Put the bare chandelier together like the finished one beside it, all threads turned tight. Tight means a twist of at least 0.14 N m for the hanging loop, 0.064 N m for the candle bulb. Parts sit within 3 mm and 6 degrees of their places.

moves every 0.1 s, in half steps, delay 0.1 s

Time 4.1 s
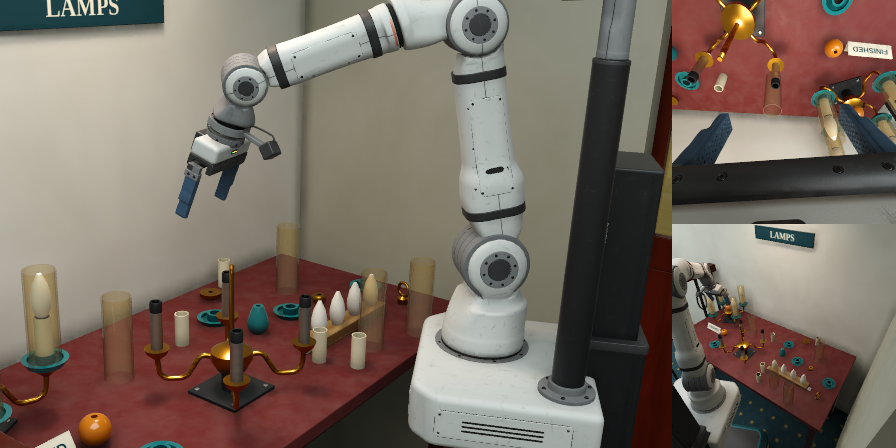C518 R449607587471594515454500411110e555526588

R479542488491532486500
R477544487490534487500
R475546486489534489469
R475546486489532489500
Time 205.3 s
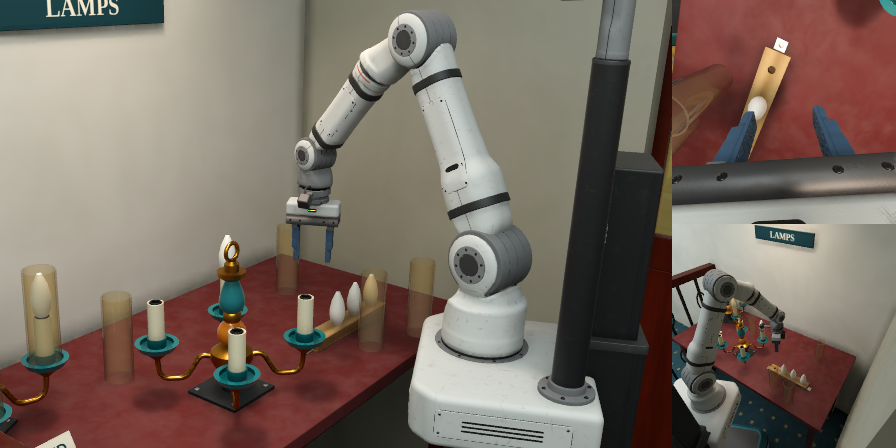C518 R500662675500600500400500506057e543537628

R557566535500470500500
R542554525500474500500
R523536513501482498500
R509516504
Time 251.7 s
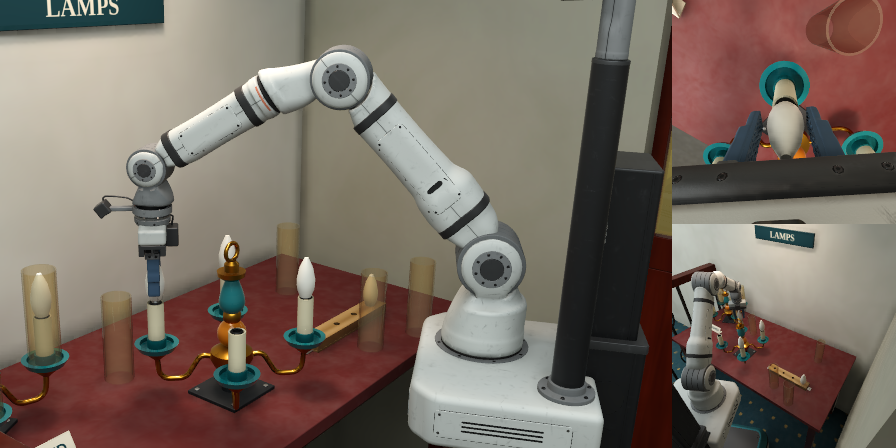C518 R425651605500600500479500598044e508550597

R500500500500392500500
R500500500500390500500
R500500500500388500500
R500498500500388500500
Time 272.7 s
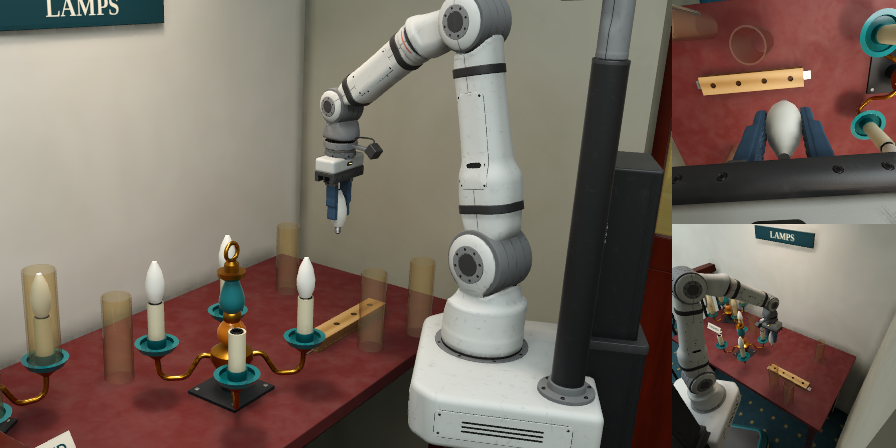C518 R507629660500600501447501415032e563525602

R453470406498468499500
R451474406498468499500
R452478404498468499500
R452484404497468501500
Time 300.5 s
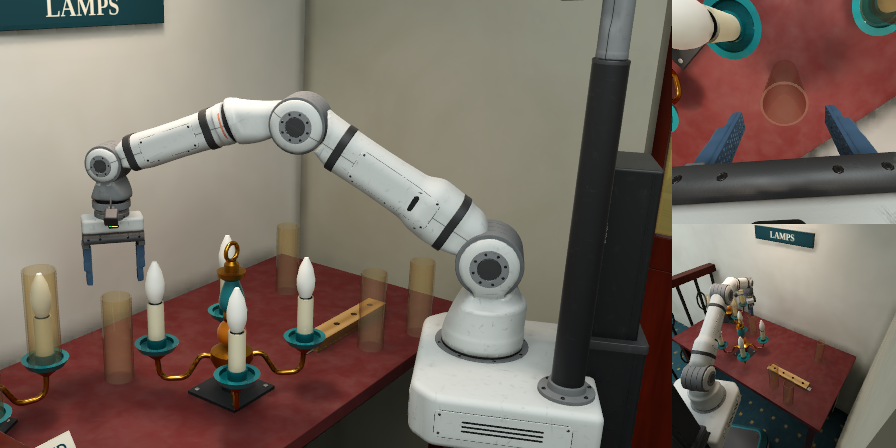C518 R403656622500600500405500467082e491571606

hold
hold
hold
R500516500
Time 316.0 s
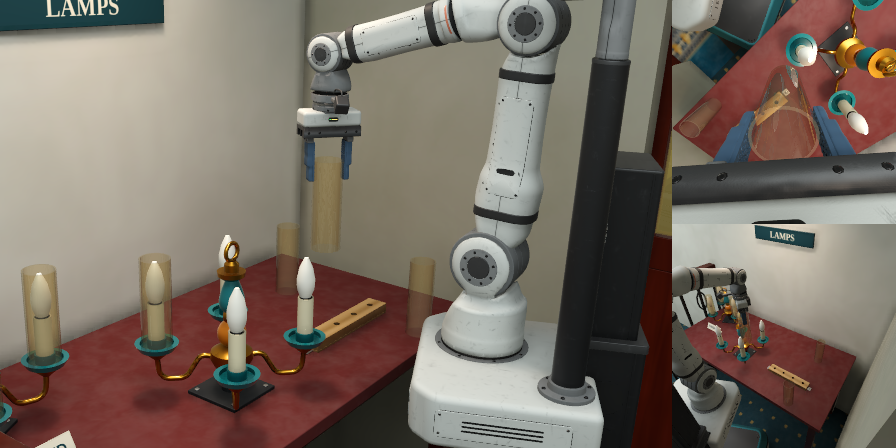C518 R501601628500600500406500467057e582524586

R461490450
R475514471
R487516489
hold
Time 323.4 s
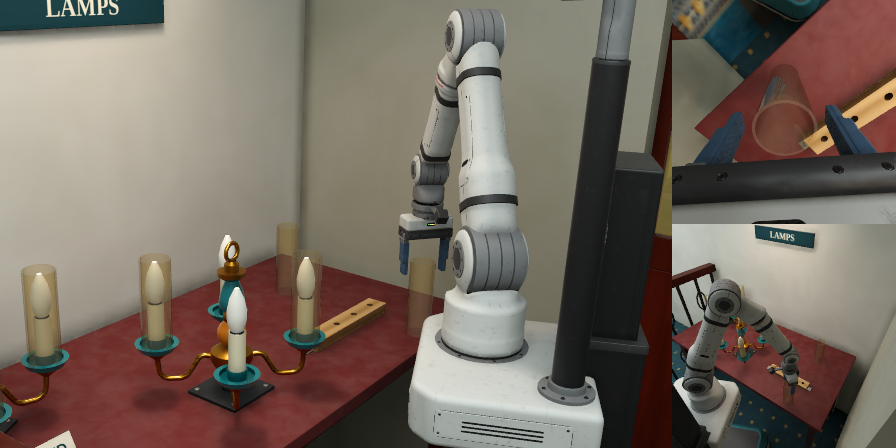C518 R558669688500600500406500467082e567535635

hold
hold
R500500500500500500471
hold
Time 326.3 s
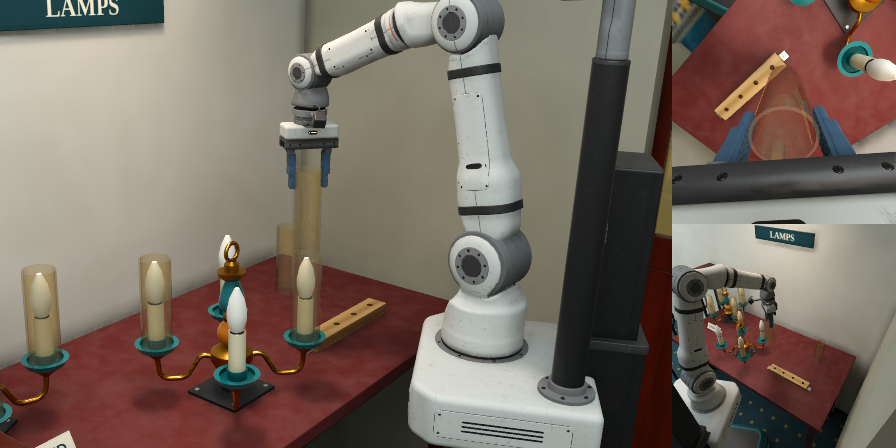C518 R491613661500600500406500467057e559526604

R408450466
R408452466
R408454466
R408460466
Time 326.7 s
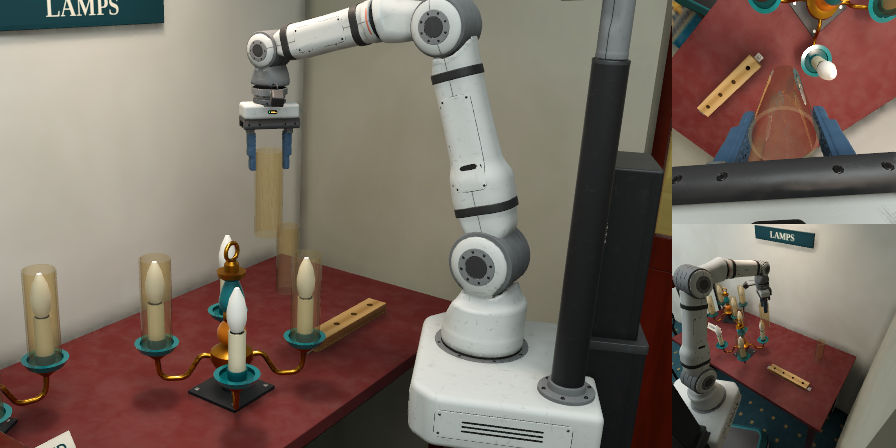C518 R468602653500600500405500467057e547529606

R414472468
R435492474
R459508484
R483508493
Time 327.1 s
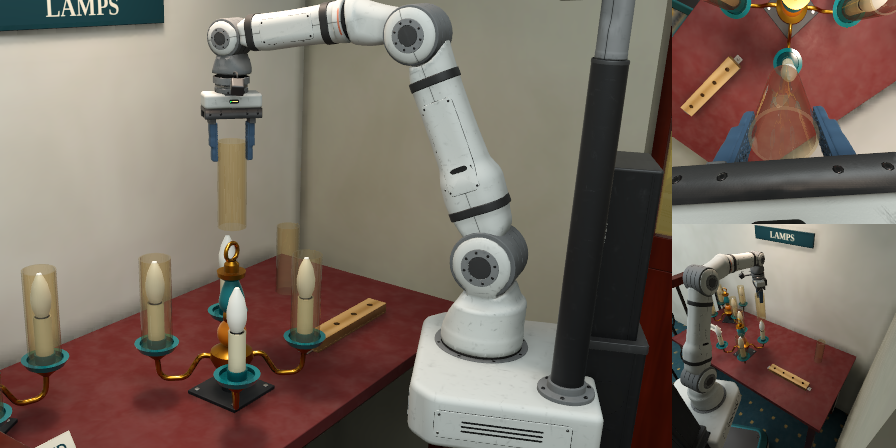C518 R455599647500600500406500467057e539532607

R496502499
hold
hold
R502514501
R503532499
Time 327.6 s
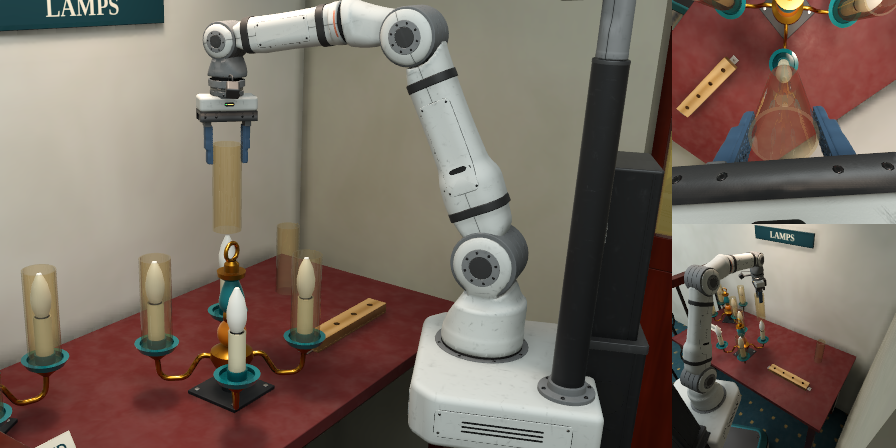C518 R453600647500600500406500467057e537533607

R503548499
R500558500
R500568500
R502574501
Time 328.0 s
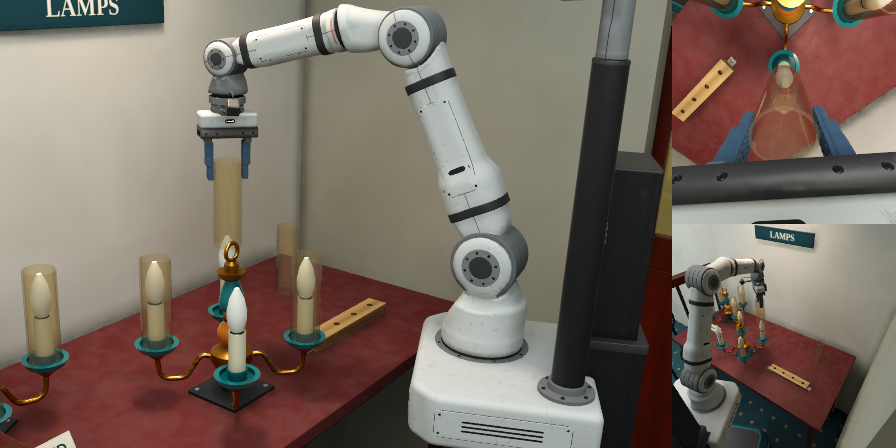C518 R454610647500600500406500467057e536533608

R503578499
R501578498
R500578500
R500574500
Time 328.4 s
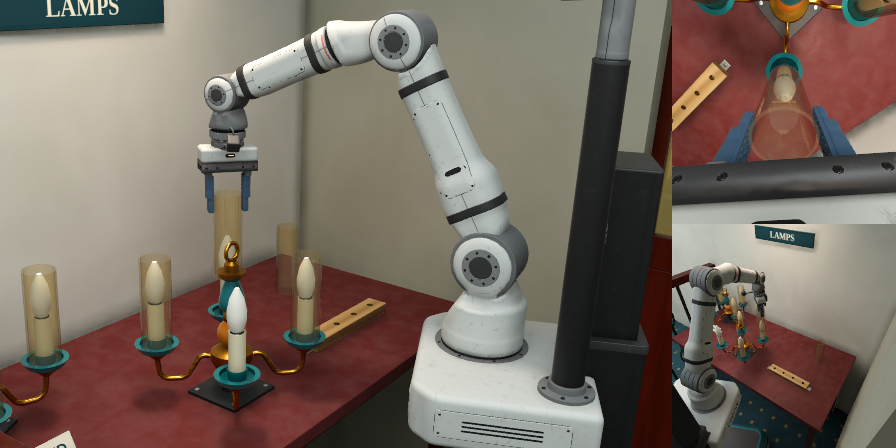C518 R454626647500600500406500467057e533535610

R502558501
R503540499
R503520499
hold
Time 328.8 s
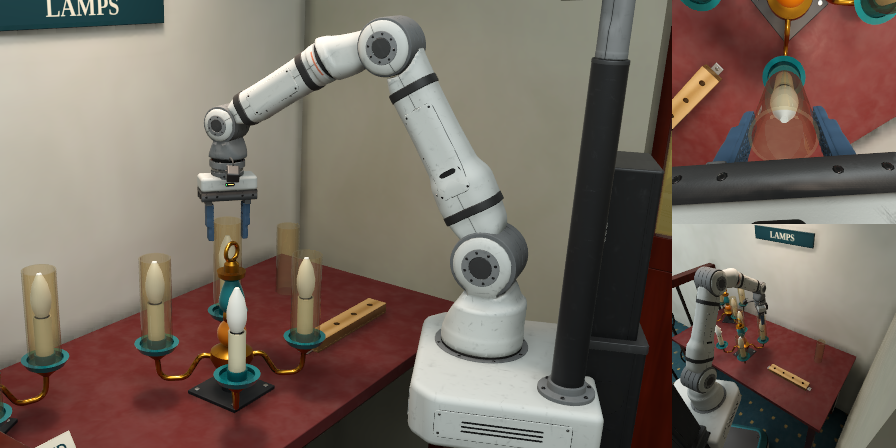C518 R454640647500600500406500467057e528538612

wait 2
R500498500
R500502500
R500510500
R500516500
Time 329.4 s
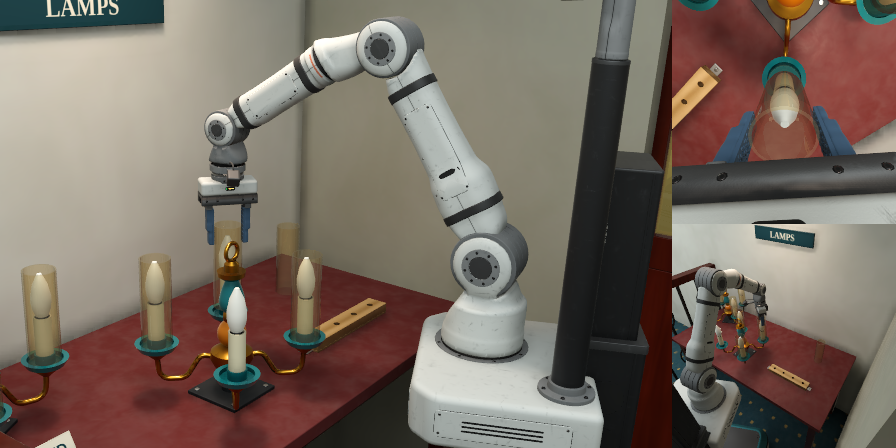C518 R454642647500600500406500467057e528538612

R501520498
R501518498
hold
hold
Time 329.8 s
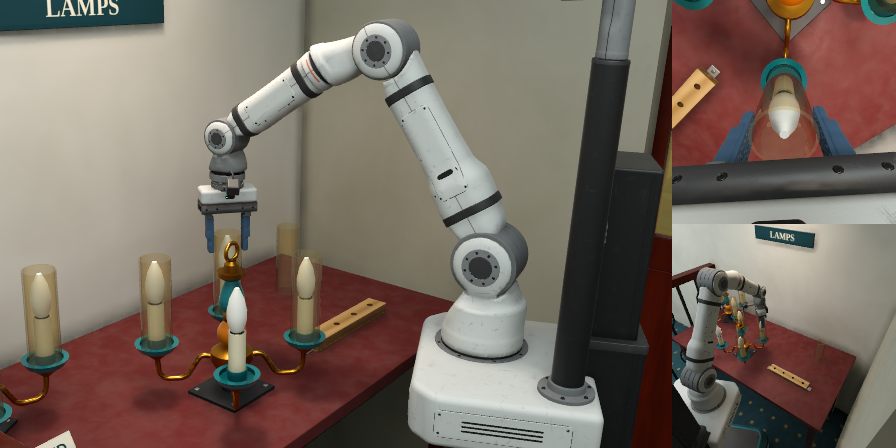C518 R454645646500600500406500467057e526539613

R502500501500500500514
hold
hold
hold
R500500500
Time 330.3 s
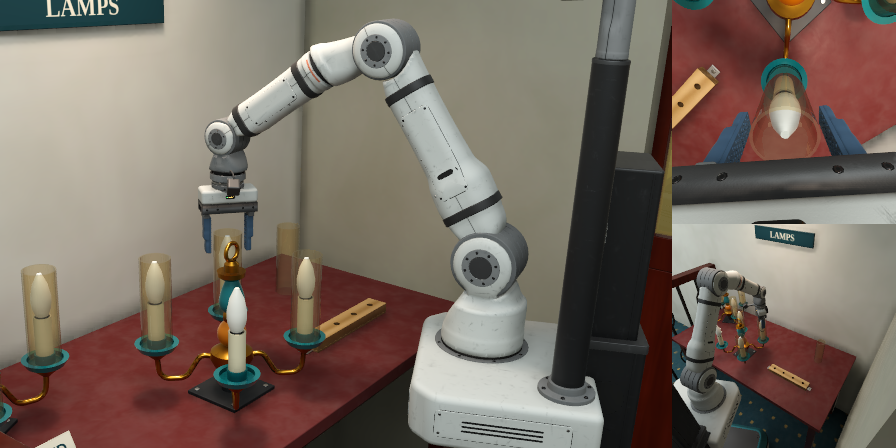C518 R454645646500600500406500467071e526539613

hold
R500496500
R500476500
R500452500
R501440503
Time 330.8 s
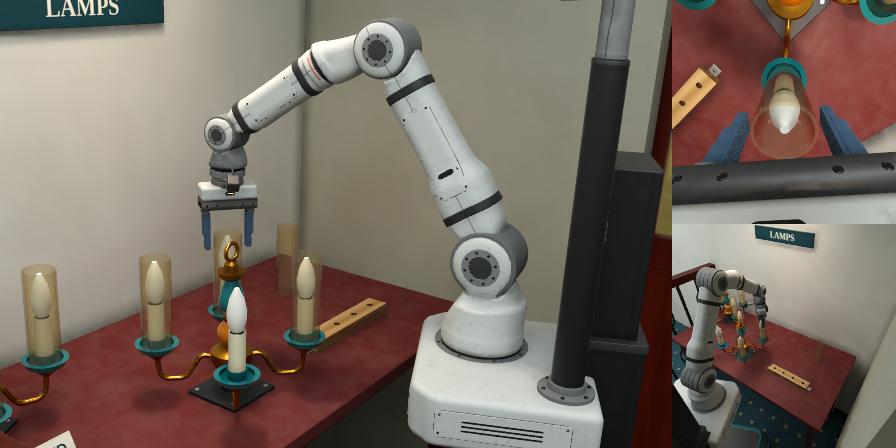C518 R454640647500600500406500467071e528538612

R503440510
R508454533
R517474560500500500510
R525494585
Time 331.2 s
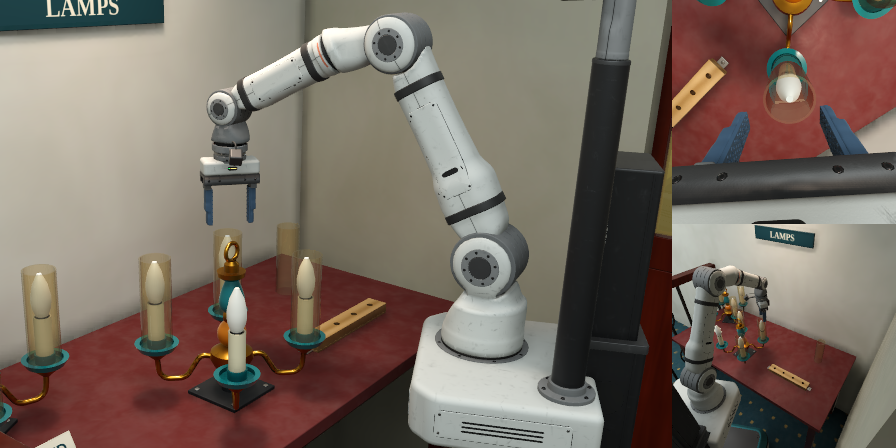C518 R455631651500600500406500467071e531536612

R527506596
R528514599
R528518599
R528522599
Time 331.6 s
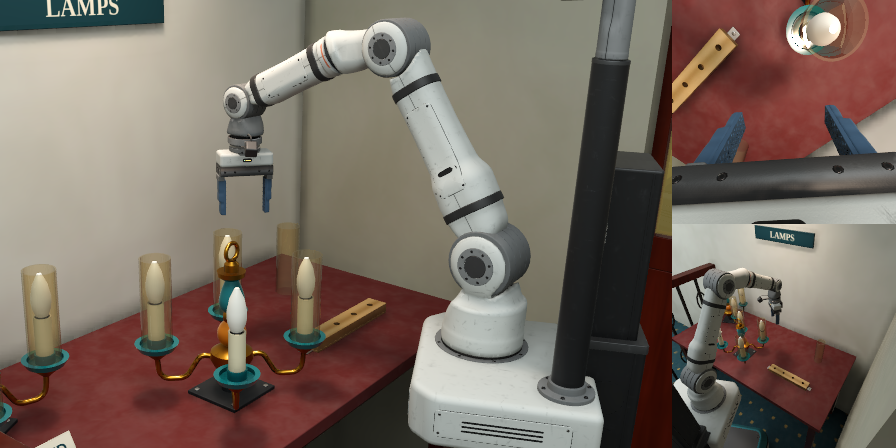C518 R461633674500600500406500467081e531540623

R528524599
R528526597
R528528597
R527528596
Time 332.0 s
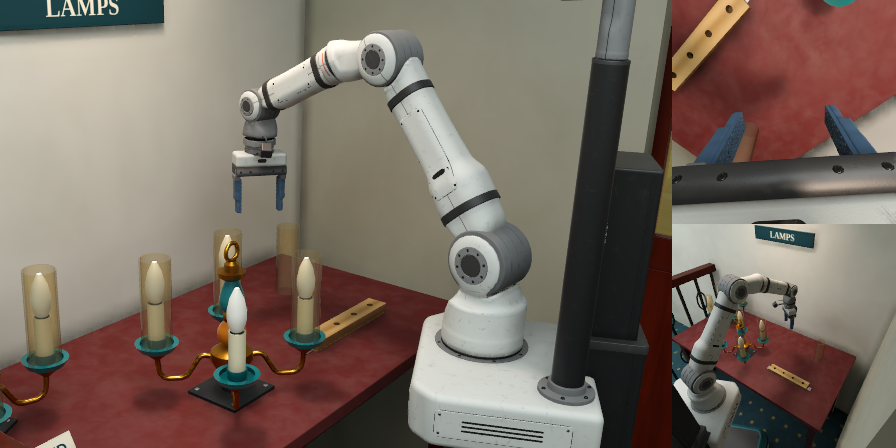C518 R466638693500600499406500467081e529545632

R527530596
R527532596
R527534595
R527536595
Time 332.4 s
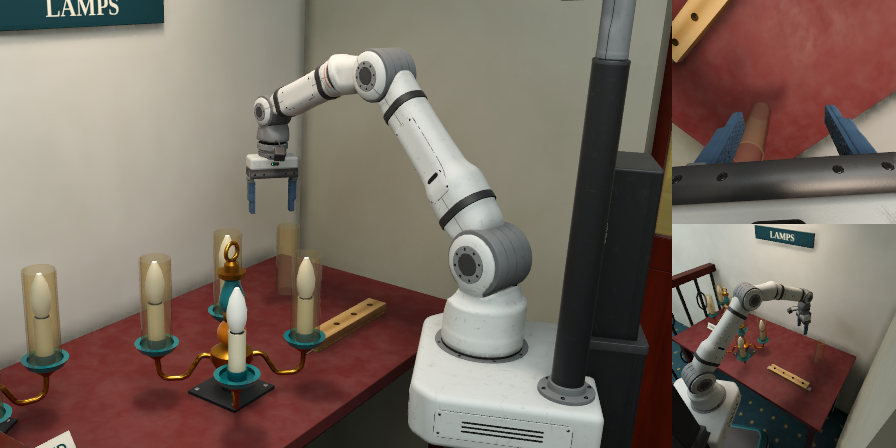C518 R472644714500600500406500467081e528554645

R527536595
R526538592
R524540587
R518540569
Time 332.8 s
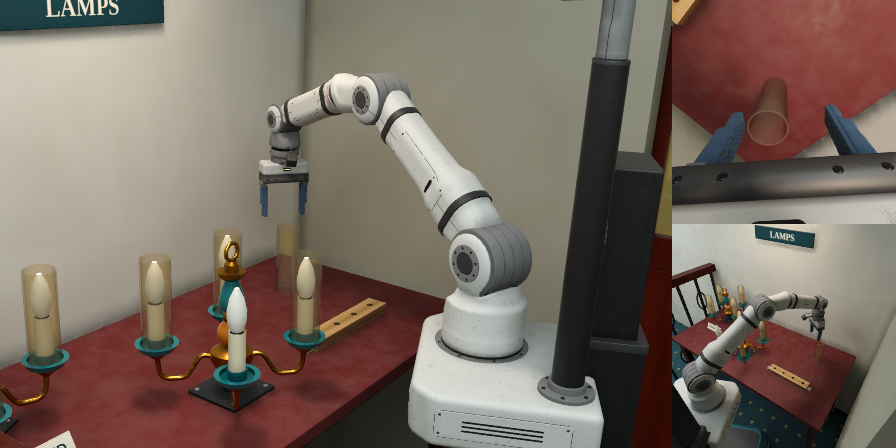C518 R477652734500600500406500467081e528567658

R514532546
R506518522
hold
hold
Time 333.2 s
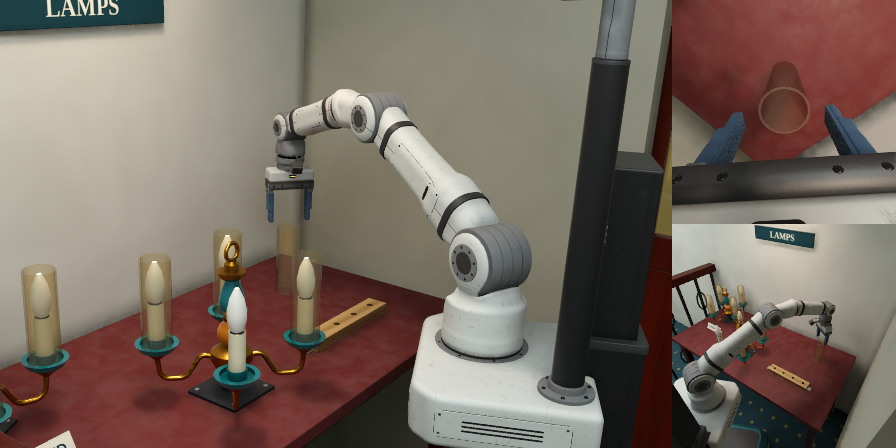C518 R480658742500600500406500467081e528578666

R500498500
R500502500
R499516502
R501534503
R502546501
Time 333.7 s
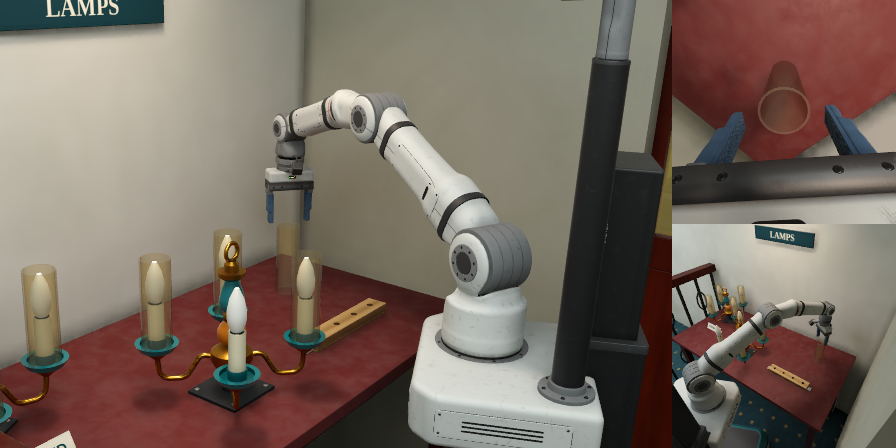C518 R479659742500600500406500467081e528579666

R501548498
R500540500
R500530500
R500516500
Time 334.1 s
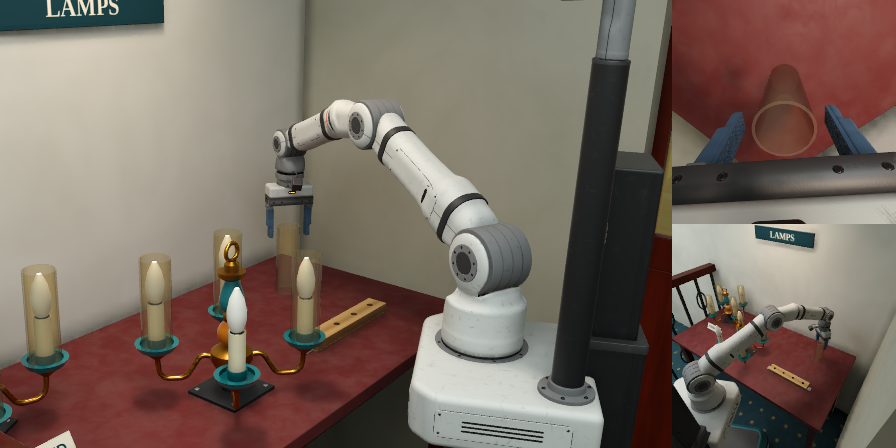C518 R479669743500600500406500467081e527582667

hold
hold
R500498500500500500472
hold
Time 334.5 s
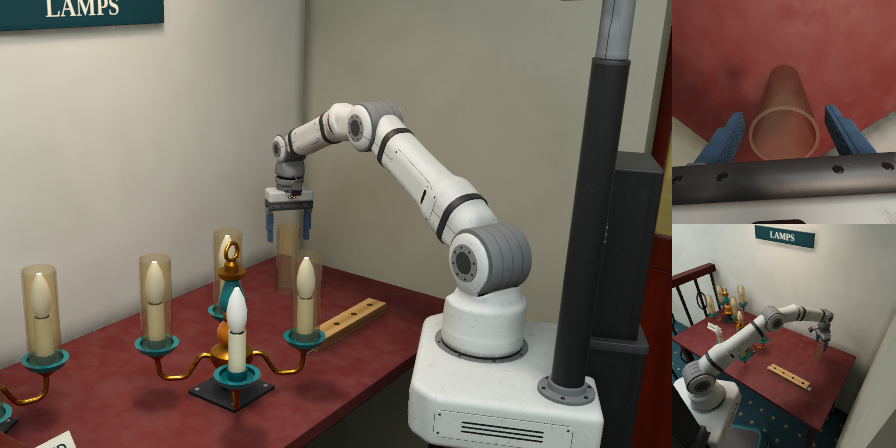C518 R479671743500600500406500467081e526583668

hold
hold
R502500501
hold
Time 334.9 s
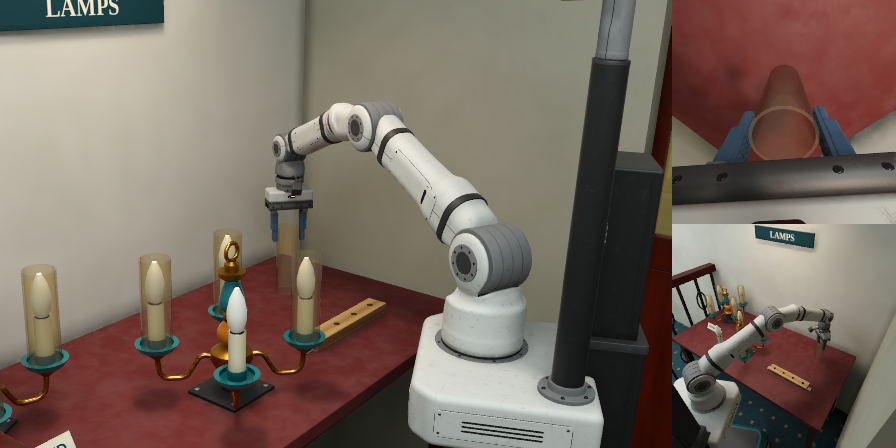C518 R479671743500600500406500467057e526583668

hold
R500500500500500500495
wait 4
R501474496
R500444489
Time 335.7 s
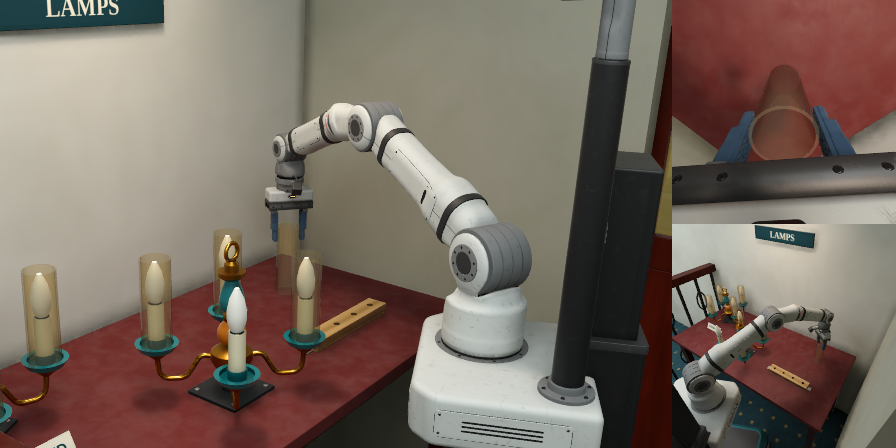C518 R480670742500600500406500467057e527582667

R498416471
R495404453
R493404437
R494410427
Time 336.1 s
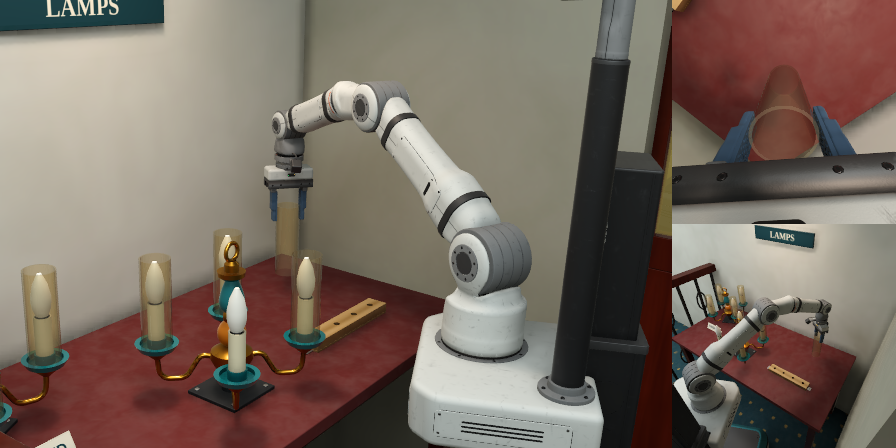C518 R479653735500600500406500467057e528572662

R495418421
R492422417
R491426413
R492428411
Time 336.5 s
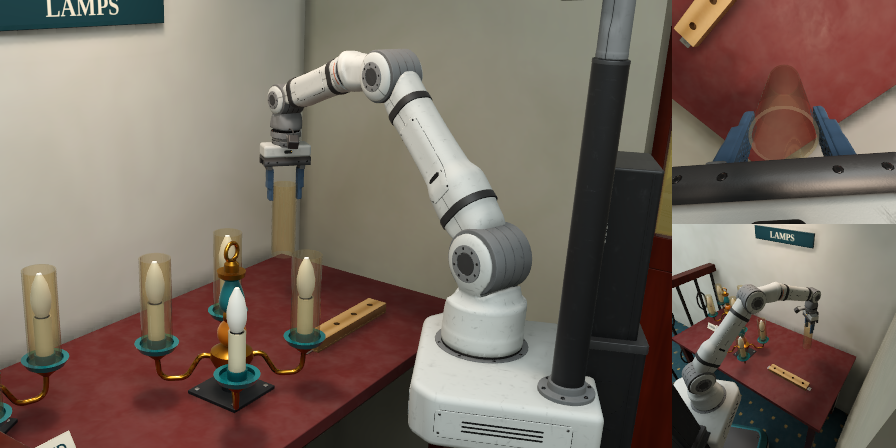C518 R477636718500600500406500467057e532555648

R493430409
R491432408
R490436406
R492438405
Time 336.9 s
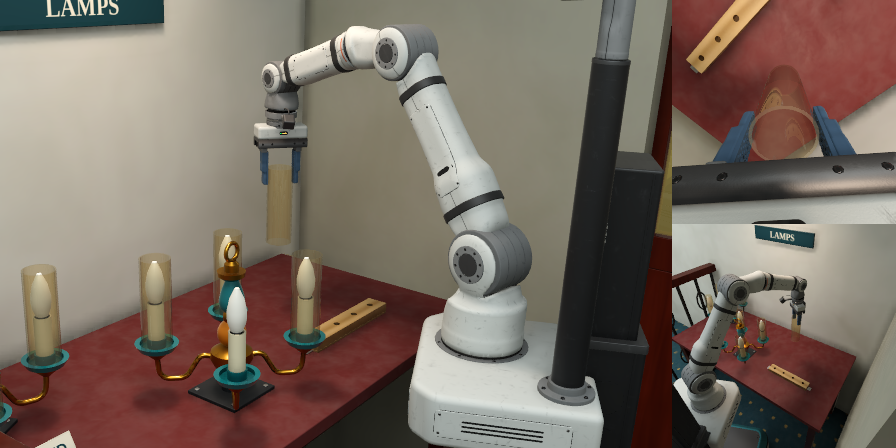C518 R476622698500600500406500467057e536542633

R493440403
R491442402
R489444401
R489446401
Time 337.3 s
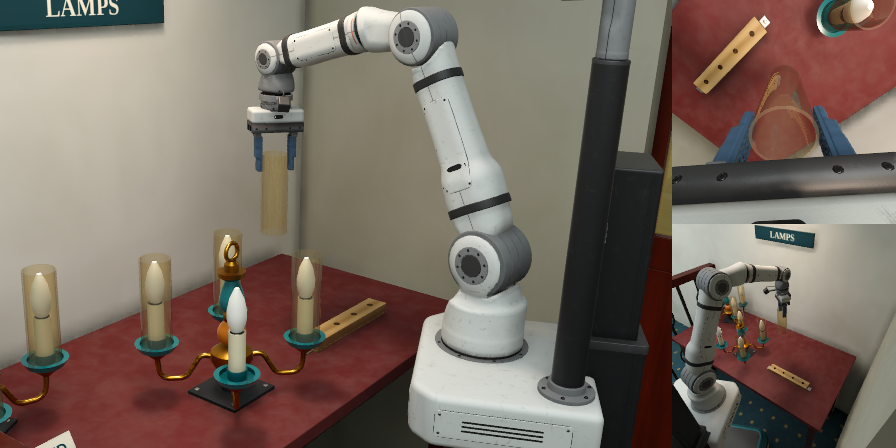C518 R474609677500600500406500467057e542534619

R490448399
R491450398
R491452398
R491452398
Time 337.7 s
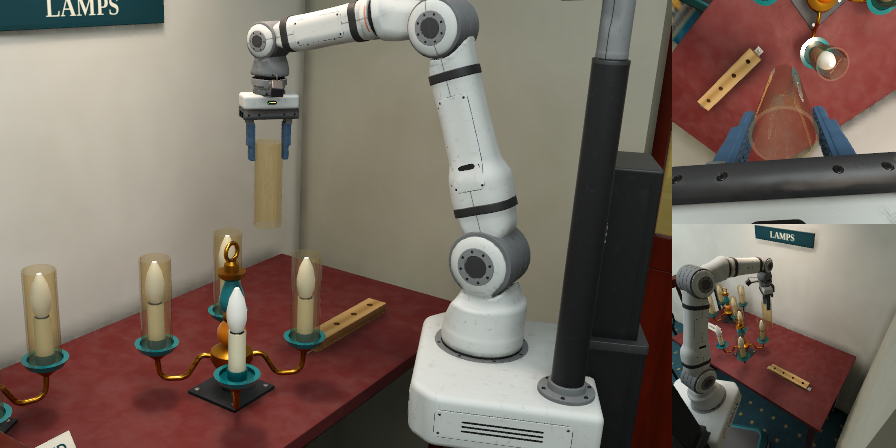C518 R472598653500600500406500467057e551528604

R490456395
R490460395
R490462395
R489464392
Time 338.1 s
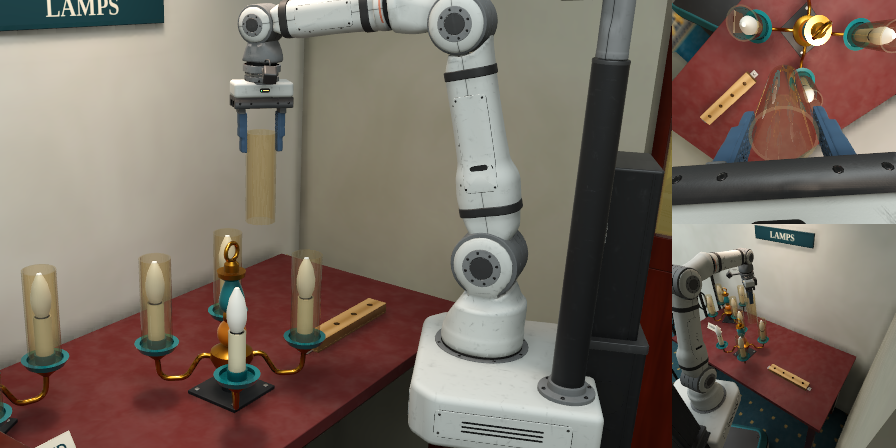C518 R471590633500600500406500467057e556526598

R489470391
R489474391
R487480390
R488488388
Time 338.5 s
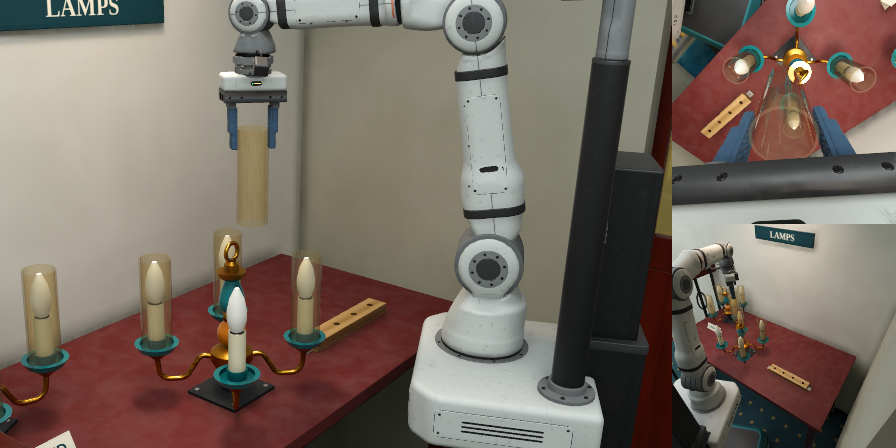C518 R469584607500600500406500467057e560525592

R488502388
R489518392
R488542405
R489564423
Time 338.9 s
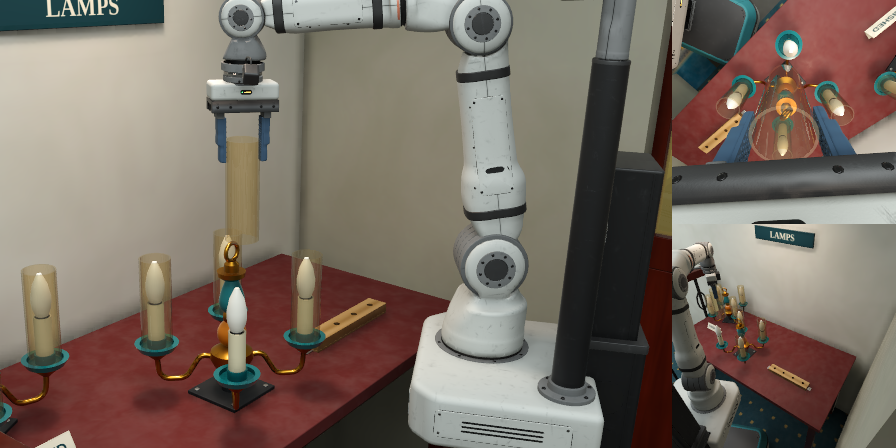C518 R467586586500600500406500467057e560525590

R495568453
R498558478
R498534493
R498512499
